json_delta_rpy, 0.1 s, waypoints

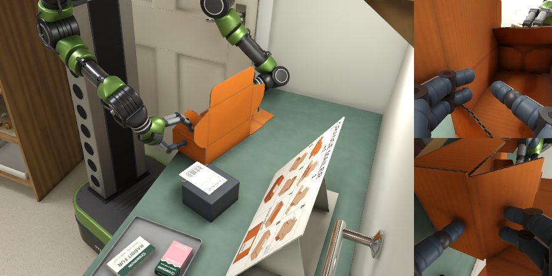R 403 -88 86, 35 83 -43, 1 45 89, 38, tips 0 -29 144, 12 30 145, -12 24 144. L 442 131 83, 36 -93 -5, -92 -35 -16, 18, tips 0 17 145, 12 -17 146, -12 -18 146. Base. Camera 1133 -834 908, -51 59 -62, 75 67 2

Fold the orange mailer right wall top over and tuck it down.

{"right": {"position": {"x": 1.2, "y": 10.9, "z": -7.8}, "rotation": {"roll": -15.2, "pitch": 0.0, "yaw": 0.0}, "grip": 0.27, "thumb": {"thumb_x": 0.0, "thumb_y": 2.9, "thumb_z": 0.4}, "index": {"index_x": 0.0, "index_y": -4.1, "index_z": -0.5}, "middle": {"middle_x": 0.0, "middle_y": 1.8, "middle_z": 0.5}}, "left": {"position": {"x": -2.6, "y": -2.1, "z": -7.0}, "rotation": {"roll": -0.3, "pitch": 0.2, "yaw": 0.1}, "thumb": {"thumb_x": 0.0, "thumb_y": 0.8, "thumb_z": 0.1}, "index": {"index_x": 0.0, "index_y": 0.5, "index_z": 0.1}, "middle": {"middle_x": 0.0, "middle_y": 2.1, "middle_z": -0.2}}, "base": {"forward": 0.1, "left": 0.0, "turn_left": 0.0}}
